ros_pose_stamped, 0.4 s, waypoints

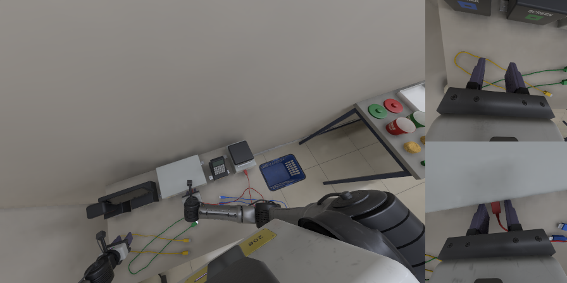R 279 70 59, 44 -7 -89, -16 -99 0, 32. L 240 432 130, 41 -9 -91, -21 -98 0, 40. Camera 209 -26 926, 32 -17 -93, -47 -88 0
right_pose: {position: {x: 0.2788, y: 0.0704, z: 0.0593}, orientation: {x: 0.970, y: -0.078, z: 0.231, w: 0.020}}
right_gripper: {position: 0.0323}
left_pose: {position: {x: 0.2403, y: 0.4321, z: 0.1301}, orientation: {x: 0.971, y: -0.101, z: 0.214, w: 0.024}}
left_gripper: {position: 0.0402}

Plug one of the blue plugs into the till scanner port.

right_pose: {position: {x: 0.2751, y: 0.0700, z: 0.0662}, orientation: {x: 0.970, y: -0.078, z: 0.231, w: 0.020}}
right_gripper: {position: 0.0357}
left_pose: {position: {x: 0.2403, y: 0.4320, z: 0.1300}, orientation: {x: 0.971, y: -0.101, z: 0.214, w: 0.024}}
